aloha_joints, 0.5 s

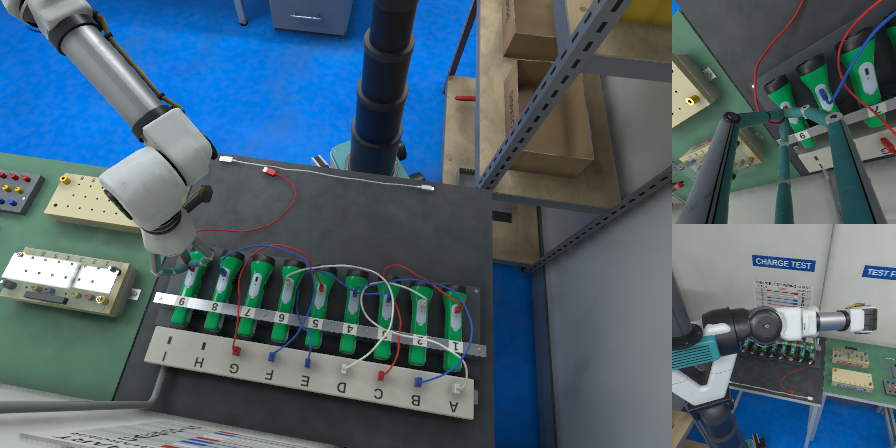R joints -31 82 -2 110 64 -68 27, 328 -597 885, -6 -14 -99, 100 -3 -5, 0, tips 0 -4 199, 5 3 198, -7 5 200. Torso joints 518. Base. Camera 668 -429 1594, -39 17 -91, 40 92 0
[-0.548, 1.432, -0.027, 1.913, 1.112, -1.188, 0.469, 0.00, 0.000, -0.004, 0.199, 0.005, 0.003, 0.198, -0.007, 0.005, 0.200, 0.518, 0.000, 0.000, 0.000]

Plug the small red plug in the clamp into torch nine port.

[-0.560, 1.436, -0.011, 1.915, 1.126, -1.192, 0.465, 0.02, 0.000, -0.011, 0.199, 0.009, 0.005, 0.199, -0.009, 0.005, 0.199, 0.518, 0.000, 0.000, 0.000]
